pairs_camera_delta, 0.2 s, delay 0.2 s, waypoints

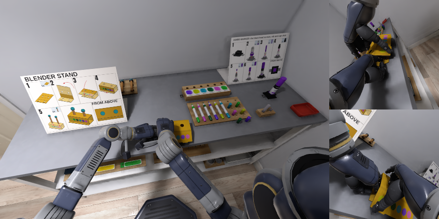R -17 105 678, -3 37 93, -9 -93 37, 76, tips 15 -17 121, 15 104 124, 6 44 74, -10 40 66, -21 39 60. L -66 160 713, 22 51 83, -89 46 -4, 0, tips 27 -76 98, 21 -112 122, 5 -40 64, -13 -113 120, -21 -38 54. Base. Head -11 51. Camera 647, 0 -63 -78

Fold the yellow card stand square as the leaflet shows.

R: position x=+0 y=-2 z=+3 rotation rx=+0.4 ry=-0.1 rz=+0.2 grip=-18 thumb thumb_x=+1 thumb_y=+9 thumb_z=+3 index index_x=+0 index_y=+0 index_z=+0 middle middle_x=+0 middle_y=-1 middle_z=-1 ring ring_x=+0 ring_y=-1 ring_z=+0 little little_x=+0 little_y=+0 little_z=+0 | L: position x=-2 y=+7 z=+8 rotation rx=-1.0 ry=-1.8 rz=+1.3 thumb thumb_x=+0 thumb_y=+0 thumb_z=+0 index index_x=+0 index_y=+16 index_z=+5 middle middle_x=+0 middle_y=+0 middle_z=+1 ring ring_x=+0 ring_y=+0 ring_z=-1 little little_x=+0 little_y=+1 little_z=+1 | base forward=+0 left=+0 turn_left=+0.0 | head pan=-0.1 tilt=+0.0
